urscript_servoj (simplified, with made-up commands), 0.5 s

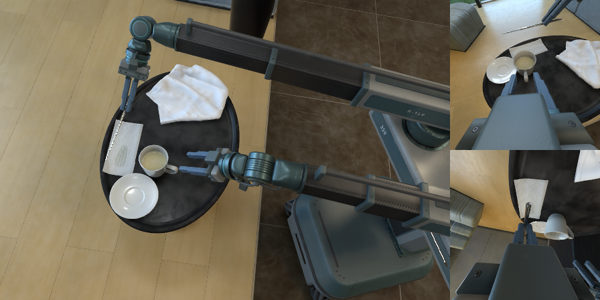R joints 27 231 238 41 -85 83, 913 -438 792, 37 54 -75, -90 42 -14, 6. L joints -26 101 127 13 -40 -17, 766 -211 821, 62 -46 -63, -60 -80 0, 36. Torso joints 483. Camera 850 186 1745, -19 -40 -90, -97 23 10
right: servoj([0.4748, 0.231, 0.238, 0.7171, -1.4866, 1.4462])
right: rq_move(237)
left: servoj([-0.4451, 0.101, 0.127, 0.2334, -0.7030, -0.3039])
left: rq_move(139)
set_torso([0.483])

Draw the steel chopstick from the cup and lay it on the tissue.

right: servoj([0.4733, 0.231, 0.238, 0.7135, -1.4857, 1.4468])
right: rq_move(255)
left: servoj([-0.4462, 0.101, 0.127, 0.2304, -0.7066, -0.3011])
set_torso([0.448])
